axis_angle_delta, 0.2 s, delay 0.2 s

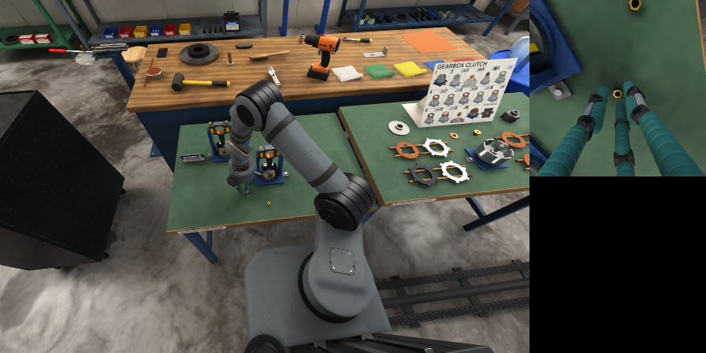R 488 189 27, 1 1 -100, -94 -33 -1, 26. Camera 10 160 857, 55 -7 -83, -12 -99 0

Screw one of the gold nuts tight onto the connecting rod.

position: 0.0 0.0 -0.9; rotation: 0.18 0.02 0.98 0.4
